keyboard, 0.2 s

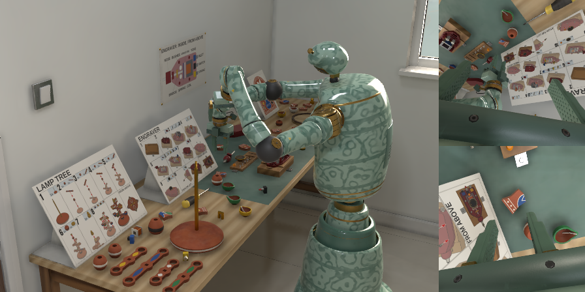R 8 954 2313, 1 100 -1, 86 -1 -51, 42. L 30 703 2032, -8 87 48, -98 1 -18, 110. Base. Camera 1079, 0 38 93, 100 -1 0

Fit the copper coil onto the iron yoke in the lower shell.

B 9 49 -0.1
